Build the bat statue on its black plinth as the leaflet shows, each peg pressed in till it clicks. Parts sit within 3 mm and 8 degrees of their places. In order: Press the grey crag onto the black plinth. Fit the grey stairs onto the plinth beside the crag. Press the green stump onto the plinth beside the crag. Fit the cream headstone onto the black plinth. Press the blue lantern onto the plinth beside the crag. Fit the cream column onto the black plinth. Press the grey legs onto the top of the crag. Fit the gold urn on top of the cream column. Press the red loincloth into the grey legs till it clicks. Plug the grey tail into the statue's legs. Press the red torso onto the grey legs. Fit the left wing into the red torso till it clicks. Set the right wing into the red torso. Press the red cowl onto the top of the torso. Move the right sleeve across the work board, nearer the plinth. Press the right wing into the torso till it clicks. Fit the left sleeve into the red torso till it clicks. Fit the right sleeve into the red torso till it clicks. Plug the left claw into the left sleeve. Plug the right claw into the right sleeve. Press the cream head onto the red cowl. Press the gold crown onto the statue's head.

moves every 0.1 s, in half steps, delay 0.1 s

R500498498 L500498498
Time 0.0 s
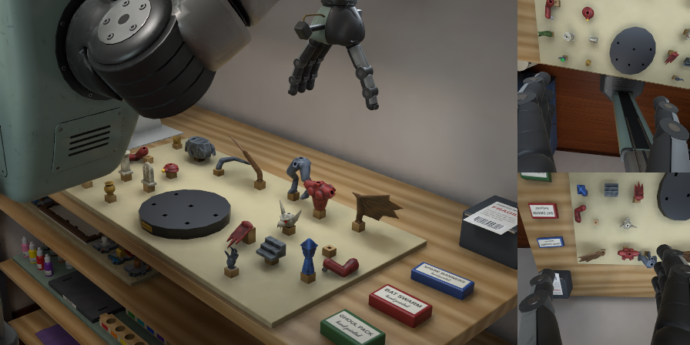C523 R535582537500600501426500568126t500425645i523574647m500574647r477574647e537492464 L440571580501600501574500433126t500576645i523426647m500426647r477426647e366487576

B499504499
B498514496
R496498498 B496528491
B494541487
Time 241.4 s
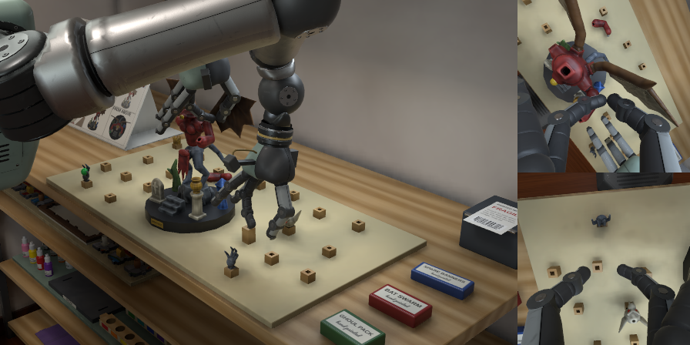C523 R504637521487598488434500575034t500474644i523602629m500525647r477602629e513532464 L480602565511593536598484511000t500514644i523401633m500497642r477399630e413501570

Lm500481507
Li500496496m500478509
Li500498498m500475509
Lm500472510
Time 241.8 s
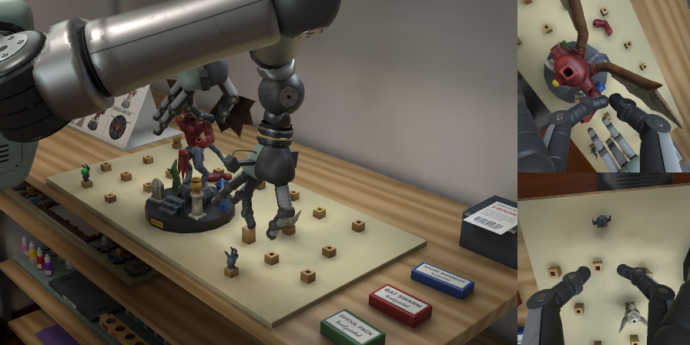C523 R504637521487598489434500575034t500474644i523602629m500525647r477602629e513532464 L480603565511593536598484511000t500516645i523399631m500499640r477398629e413501571

L491512509m500469510
L489516509
L485520512m500469510
Lm500466510
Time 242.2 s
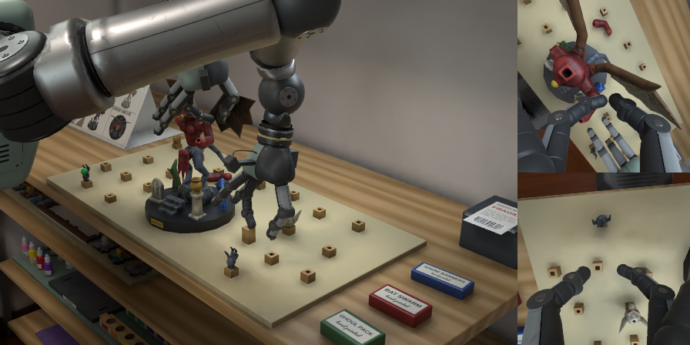C523 R504637521487598488434500575034t500474644i523602629m500525647r477602629e513532464 L480603565511593536598484511001t500516645i523398629m500497641r477398629e413501571

L487520512m500463510
Lm500459511
Lm500457511
L487522512m500454510
L485526514m500453510
L482530514m500451510
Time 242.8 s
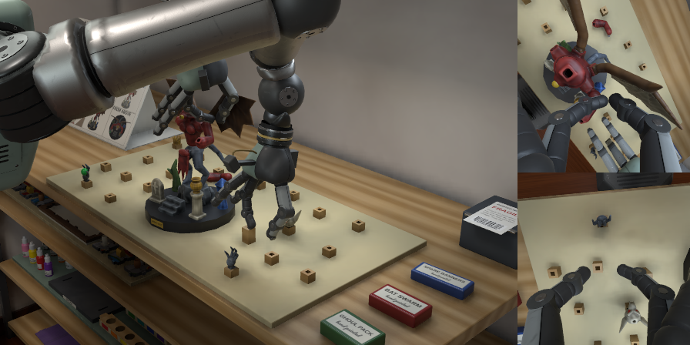C523 R504637521487598489434500575034t500474644i523602629m500525647r477602629e513532464 L480603565512593535598483511000t500516645i523398629m500498641r477398629e412501572

Lm500449510
Lm500447510
Lm500445509
Lm500444509
Lm500443509
L482528516
L478528517
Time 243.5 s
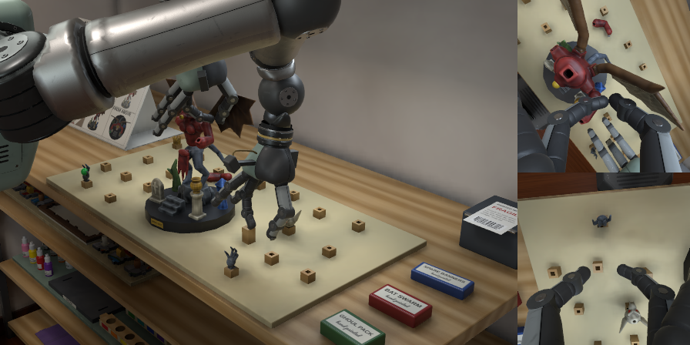C523 R504637521487598489434500575034t500474644i523602629m500525647r477602629e513532465 L479603565512593535598483511000t500516645i523398629m500498640r477398629e412501572

L478526517
L476526517
Lm500443510
Lm500443510
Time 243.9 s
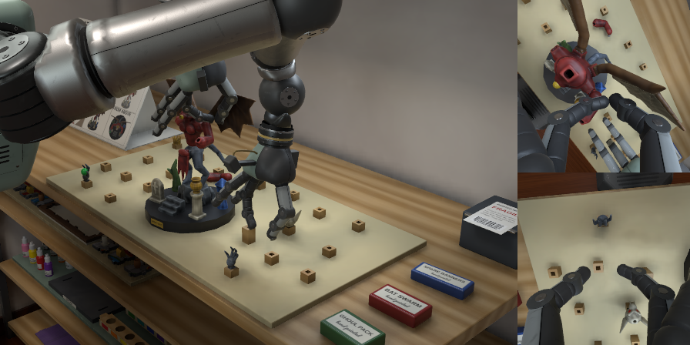C523 R504637521487598489434500575034t500474644i523602629m500525647r477602629e513532464 L479603565512593535598483511000t500516645i523398629m500499639r477398629e412501573

hold
hold
L476528517
L474530519m500443510
L472530521m500442510
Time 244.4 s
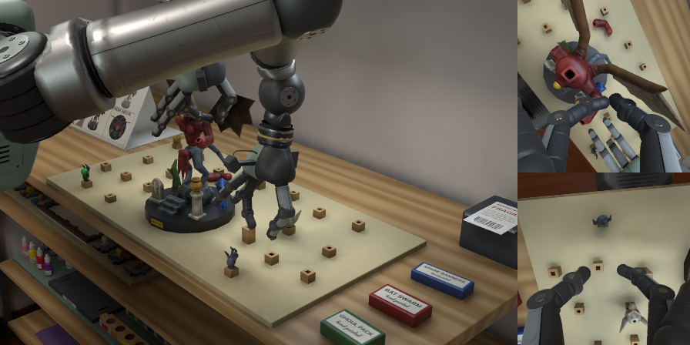C523 R504637521487598489434500575034t500474644i523602629m500525647r477602629e513532464 L479603565513593535598482511000t500516645i523398629m500500638r477398629e411501573

L472532521m500441511
hold
hold
hold
L495508509
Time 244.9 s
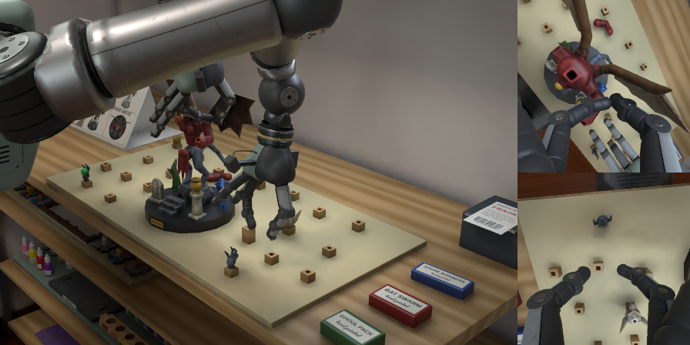C523 R504637521487598489434500575034t500474644i523602629m500525647r477602629e513532465 L478604565513593535598482511000t500516645i523398629m500502637r477398629e411501574

L514490496t500502500m500437511e518502466
L517482490t500504500m500439508
L507480487
L492478487t500502500
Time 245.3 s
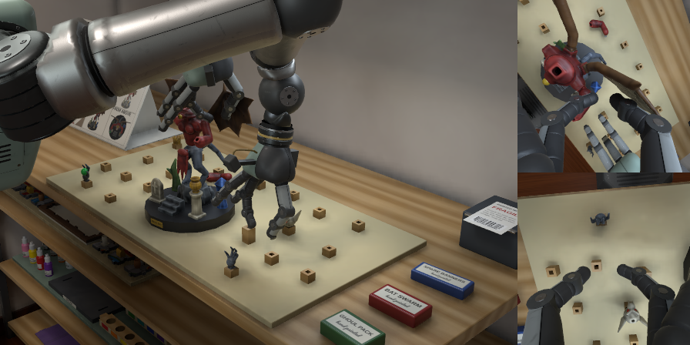C523 R504638522487598488433500575034t500474644i523602629m500525647r477602629e513532465 L483600565511593536598484511019t500517645i523398629m500481647r477398629e413500569

L483472490498500500500m500470499
L478450499493498495500m500523499
L469438512491496493500m500538499
L457434529487494491500m500536498
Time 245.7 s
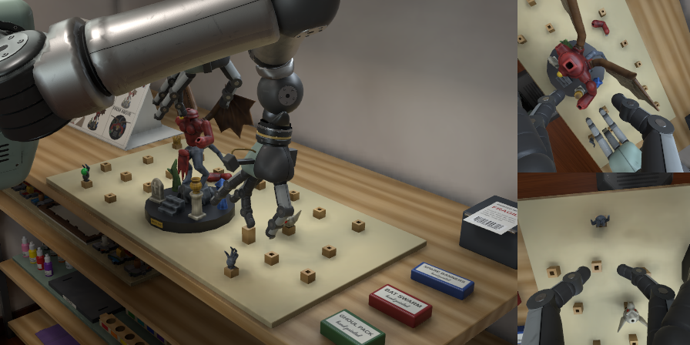C523 R503637521487598488433500575034t500474644i523602629m500525647r477602629e513532464 L480593563512593534598483512057t500520645i523398629m500445649r477398629e409497569

L447436544483492490500t500506500m500501498
L441446561479492488500t500508500m500501498e401484588
L440460573476490487500t500507500m500499499
L445476583476490487500
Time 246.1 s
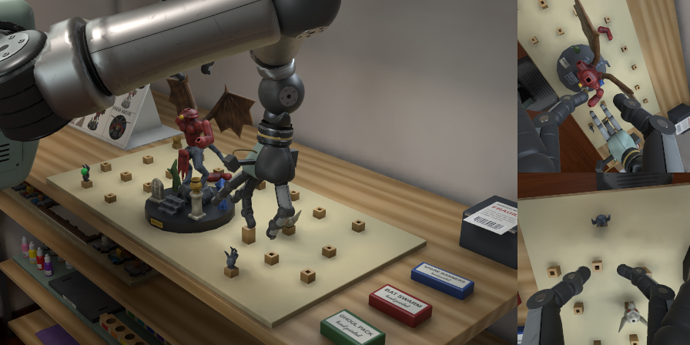C523 R504637521487598488434500575034t500474644i523602629m500525647r477602629e513532464 L470580572518596522595478520035t500523645i523398629m500471647r477398629e390491585

L450490588477490489500
L456506594475488489500
L463518595470488487500e414556576
L472532592470488487500
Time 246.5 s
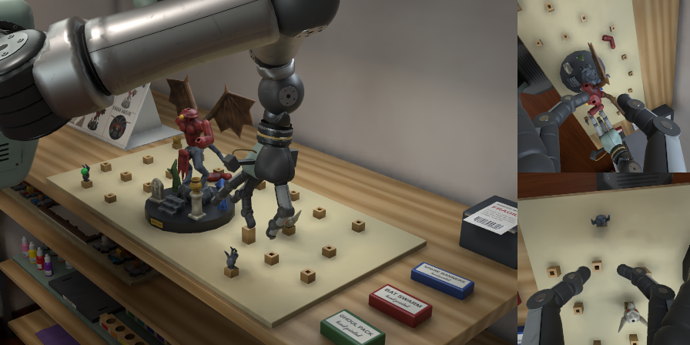C523 R504637521487598488434500575034t500474644i523602629m500525647r477602629e513532464 L460577591526596506591473532035t500527645i523398629m500474647r477398629e368498606

L484544586471488489500
L499556579469488490500
L510566571469488490500
L521574556469490492500
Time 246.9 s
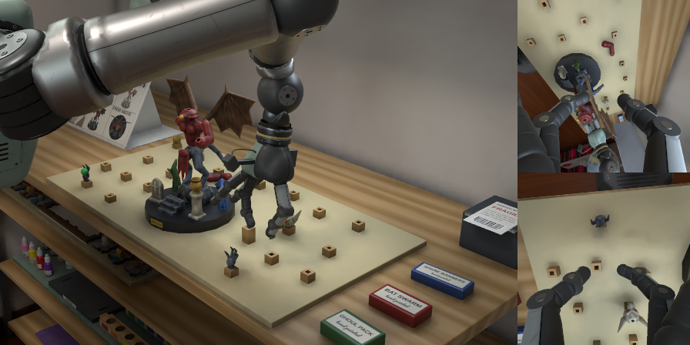C523 R503637521487598488434500575034t500474644i523602629m500525647r477602629e513532464 L457586610535593486585475546035t500527645i523398629m500474647r477398629e355513619

L529580543469490492500
L536584532471490493500
L541588521471490493500
L545588507471492495500
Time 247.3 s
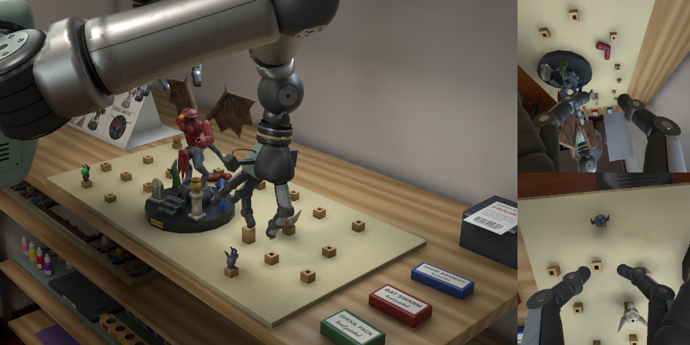C523 R504637521487598488434500575034t500474644i523602629m500525647r477602629e513532464 L463604620541585467580483557035t500527645i523398629m500474647r477398629e358528626

L544588499473492495500e552570510
L543588489473492495500
L538590482475494497500
L530584478478494499500
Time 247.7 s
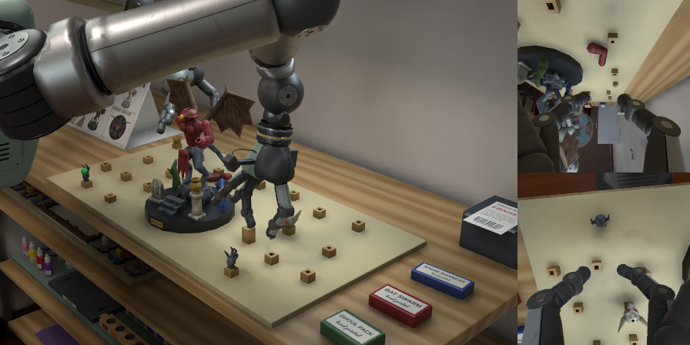C523 R504637521487598488434500575034t500474644i523602629m500525647r477602629e513532464 L473624620546575452576495564035t500527645i523398629m500474647r477398629e368544629

L519578476480494498500
L506560479486496498500
L496544484492498497500
L495524489496500498500
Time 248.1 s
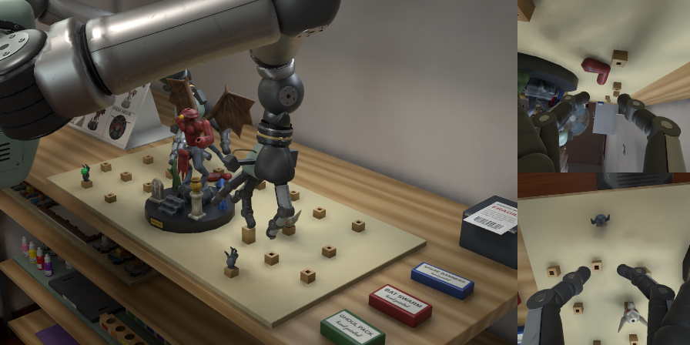C523 R504637521487598488434500575034t500474644i523602629m500525647r477602629e513532464 L478640616548567443574504567035t500527645i523398629m500474647r477398629e375559629

hold
hold
hold
hold
hold
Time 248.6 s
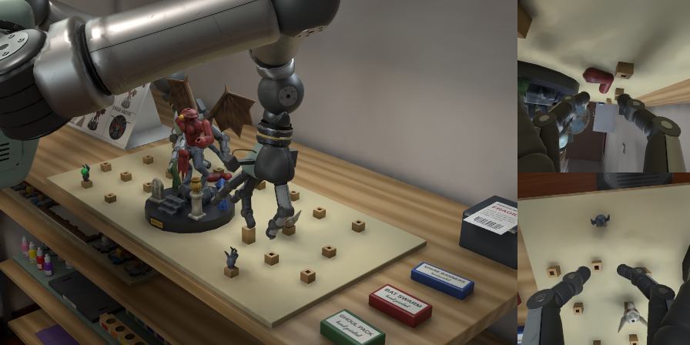C523 R504637521487598488434500575034t500474644i523602629m500525647r477602629e513532464 L478644615548565441574505567035t500527645i523398629m500474647r477398629e375562629

L500498500
hold
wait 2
L505508491498498498500
L510516485
